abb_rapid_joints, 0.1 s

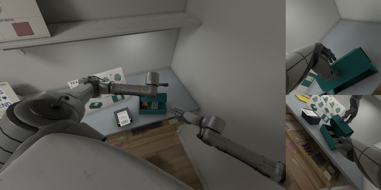R joints 39 47 -78 111 35 -33 19, 511 -65 118, 4 8 -100, 41 91 9, 39, tips 30 105 101, 29 155 104, 4 166 110, -19 153 110. L joints 38 45 -60 111 27 -91 95, 599 213 191, -14 -8 -99, -87 -47 16, 39, tips 14 -22 134, 26 -78 135, 7 -78 135, -11 -44 71. Torso joints 926. Base. Head 28 52. Camera 122 36 818, 54 29 -79, 47 -88 0
T_ROB_R: MoveAbsJ [39.0,46.6,-78.4,110.8,34.7,-32.9,18.9], vmax, fine, tool0;
T_ROB_R: g_MoveTo 39.3;
T_ROB_R: Set_thumb [30.5,104.8,100.9];
T_ROB_R: Set_index [28.9,154.7,104.5];
T_ROB_R: Set_middle [4.5,165.9,109.8];
T_ROB_R: Set_ring [-18.8,153.0,109.7];
T_ROB_L: MoveAbsJ [38.1,44.5,-59.9,111.0,26.9,-90.9,95.1], vmax, fine, tool0;
T_ROB_L: g_MoveTo 39.4;
T_ROB_L: Set_thumb [13.9,-22.4,134.4];
T_ROB_L: Set_index [25.6,-77.7,135.3];
T_ROB_L: Set_middle [6.7,-78.4,134.9];
T_ROB_L: Set_ring [-10.6,-43.7,71.1];
Set_torso [925.9];
Set_base [0.0,0.0,0.0];
Set_head [28.2,51.7];

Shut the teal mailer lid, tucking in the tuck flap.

T_ROB_R: MoveAbsJ [39.1,46.6,-78.4,110.8,34.8,-33.0,18.9], vmax, fine, tool0;
T_ROB_R: g_MoveTo 39.1;
T_ROB_R: Set_thumb [30.2,104.8,100.9];
T_ROB_R: Set_index [29.6,154.7,104.1];
T_ROB_R: Set_middle [4.4,166.0,109.8];
T_ROB_R: Set_ring [-19.1,156.3,105.4];
T_ROB_L: MoveAbsJ [35.9,43.5,-65.5,113.0,13.7,-92.1,100.6], vmax, fine, tool0;
T_ROB_L: g_MoveTo 28.9;
T_ROB_L: Set_thumb [15.0,-31.1,133.3];
T_ROB_L: Set_index [25.7,-74.9,135.3];
T_ROB_L: Set_middle [6.7,-76.5,134.9];
T_ROB_L: Set_ring [-10.6,-43.7,68.6];
Set_torso [925.0];
Set_base [0.1,0.1,0.0];
Set_head [28.1,51.7];
